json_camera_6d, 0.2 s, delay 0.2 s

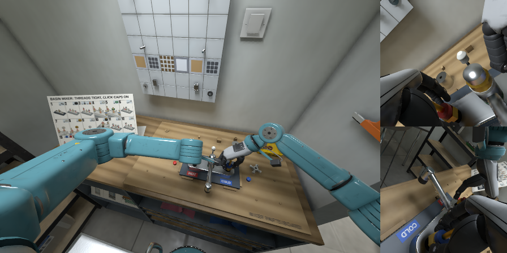R 167 171 548, 0 74 67, -100 -5 5, 17, tips 15 29 124, 23 61 125, 7 62 125. L 22 147 576, 0 74 67, -4 67 -74, 37, tips 15 -21 125, 24 -73 126, 7 -73 125. Base. Camera 578, 0 -74 -67
{"right": {"position": [0.167, 0.171, 0.548], "rotation": [-0.068, 0.670, -0.739, -0.998, -0.046, 0.050], "gripper": 0.017, "thumb": [0.015, 0.029, 0.124], "index": [0.023, 0.061, 0.125], "middle": [0.007, 0.062, 0.125]}, "left": {"position": [0.022, 0.147, 0.576], "rotation": [0.999, 0.030, -0.032, -0.043, 0.671, -0.741], "gripper": 0.037, "thumb": [0.015, -0.021, 0.125], "index": [0.024, -0.073, 0.126], "middle": [0.007, -0.073, 0.125]}, "base": [0.000, 0.000, 0.000]}

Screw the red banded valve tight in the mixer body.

{"right": {"position": [0.167, 0.172, 0.549], "rotation": [-0.067, 0.671, -0.739, -0.998, -0.045, 0.050], "gripper": 0.002, "thumb": [0.015, 0.049, 0.118], "index": [0.023, 0.055, 0.123], "middle": [0.005, 0.051, 0.120]}, "left": {"position": [0.021, 0.147, 0.577], "rotation": [0.999, 0.030, -0.032, -0.044, 0.672, -0.740], "gripper": 0.037, "thumb": [0.015, -0.021, 0.125], "index": [0.024, -0.073, 0.126], "middle": [0.007, -0.073, 0.125]}, "base": [0.000, 0.000, 0.000]}
